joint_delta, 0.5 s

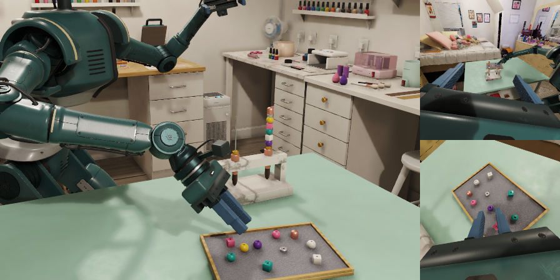R joints 51 78 -65 97 -131 40 46, 546 -479 58, 70 -12 -71, -18 -98 -1, 25. L joints 48 55 1 94 -51 82 -49, 450 288 421, 27 -96 -10, -94 -24 -22, 110. Torso joints 304. Base. Camera 569 -1219 470, -11 94 -32, 99 11 0

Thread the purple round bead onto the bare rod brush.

R533461457442500480488500 L501500499500500500501500 B500500500
